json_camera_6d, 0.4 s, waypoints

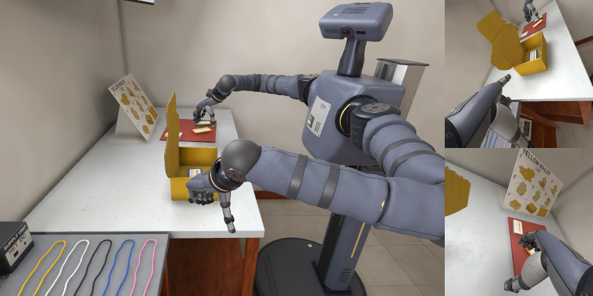R -82 -114 1166, -4 90 43, -84 -27 48, 82, tips 15 -2 125, 21 95 125, 4 95 125, -13 96 122, -27 93 108. L -27 147 598, -6 89 46, 57 41 -71, 96, tips 17 31 114, 27 -146 94, 5 -40 64, -9 -38 59, -21 -38 54. Base. Camera 1326, 4 -90 -43
{"right": {"position": [-0.082, -0.114, 1.166], "rotation": [-0.547, 0.336, -0.767, -0.836, -0.266, 0.479], "gripper": 0.082, "thumb": [0.015, -0.002, 0.125], "index": [0.021, 0.095, 0.125], "middle": [0.004, 0.095, 0.125], "ring": [-0.013, 0.096, 0.122], "little": [-0.027, 0.093, 0.108]}, "left": {"position": [-0.027, 0.147, 0.598], "rotation": [0.818, -0.216, 0.532, 0.571, 0.408, -0.712], "gripper": 0.096, "thumb": [0.017, 0.031, 0.114], "index": [0.027, -0.146, 0.094], "middle": [0.005, -0.040, 0.064], "ring": [-0.009, -0.038, 0.059], "little": [-0.021, -0.038, 0.054]}, "base": [0.000, 0.000, 0.000]}

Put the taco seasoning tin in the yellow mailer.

{"right": {"position": [-0.109, -0.163, 1.316], "rotation": [-0.853, 0.188, -0.488, -0.520, -0.391, 0.759], "gripper": 0.083, "thumb": [0.015, -0.002, 0.125], "index": [0.021, 0.096, 0.126], "middle": [0.004, 0.095, 0.125], "ring": [-0.013, 0.096, 0.122], "little": [-0.028, 0.096, 0.106]}, "left": {"position": [-0.026, 0.147, 0.598], "rotation": [0.818, -0.216, 0.532, 0.571, 0.408, -0.713], "gripper": 0.096, "thumb": [0.017, 0.031, 0.114], "index": [0.027, -0.147, 0.093], "middle": [0.005, -0.040, 0.064], "ring": [-0.009, -0.038, 0.059], "little": [-0.021, -0.037, 0.055]}, "base": [0.000, 0.000, 0.000]}
